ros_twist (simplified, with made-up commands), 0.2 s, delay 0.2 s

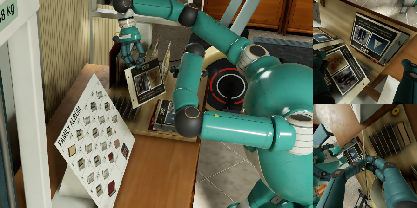R 515 -290 220, -22 31 -92, 69 -62 -37, 0, tips 0 -8 144, 12 7 146, -12 8 146. L 367 -196 157, 10 -44 -89, -3 89 -45, 126, tips 0 92 134, 12 -90 136, -12 -91 136. Base. Camera 691 1389 1104, -13 -84 -53, -99 12 5

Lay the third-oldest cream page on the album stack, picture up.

right_twist: {linear: {x: -0.096, y: -0.008, z: -0.013}, angular: {x: 0.29, y: 0.32, z: -0.49}}
right_gripper: {position: 0.000}
right_thumb: {thumb_x: 0.000, thumb_y: 0.000, thumb_z: 0.000}
right_index: {index_x: 0.000, index_y: 0.000, index_z: 0.000}
right_middle: {middle_x: 0.000, middle_y: 0.000, middle_z: 0.000}
left_twist: {linear: {x: 0.000, y: -0.052, z: 0.019}, angular: {x: -0.44, y: 0.02, z: 0.31}}
left_gripper: {position: 0.126}
left_thumb: {thumb_x: 0.000, thumb_y: 0.000, thumb_z: 0.000}
left_index: {index_x: 0.000, index_y: 0.000, index_z: 0.000}
left_middle: {middle_x: 0.000, middle_y: 0.000, middle_z: 0.000}
cmd_vel: {linear: {x: 0.000, y: 0.000}, angular: {z: 0.00}}
